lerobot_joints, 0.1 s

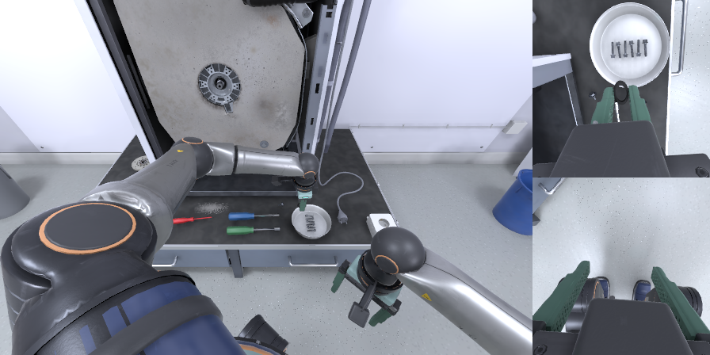R joints 65 6 -84 97 -115 95 -92, 345 39 222, 0 0 -100, 0 -100 0, 80. L joints 62 45 -82 77 61 -66 -8, 535 321 145, 22 10 -97, -68 -70 -22, 19. Torso joints 49. Head 45 44. Camera 98 58 753, 51 51 -69, 71 -71 0
{"right_j1.pos": 64.9, "right_j2.pos": 6.4, "right_j3.pos": -84.4, "right_j4.pos": 97.0, "right_j5.pos": -114.5, "right_j6.pos": 95.4, "right_j7.pos": -91.8, "right_grip.pos": 100, "left_j1.pos": 61.9, "left_j2.pos": 45.3, "left_j3.pos": -82.3, "left_j4.pos": 76.5, "left_j5.pos": 61.0, "left_j6.pos": -66.3, "left_j7.pos": -8.4, "left_grip.pos": 23, "t1.pos": 48.7, "pan.pos": 45.0, "tilt.pos": 44.0}

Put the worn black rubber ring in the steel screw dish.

{"right_j1.pos": 64.9, "right_j2.pos": 6.4, "right_j3.pos": -84.4, "right_j4.pos": 96.9, "right_j5.pos": -114.5, "right_j6.pos": 95.4, "right_j7.pos": -91.9, "right_grip.pos": 100, "left_j1.pos": 59.8, "left_j2.pos": 41.4, "left_j3.pos": -80.9, "left_j4.pos": 66.8, "left_j5.pos": 66.4, "left_j6.pos": -63.5, "left_j7.pos": -15.7, "left_grip.pos": 22, "t1.pos": 48.7, "pan.pos": 45.0, "tilt.pos": 44.0}
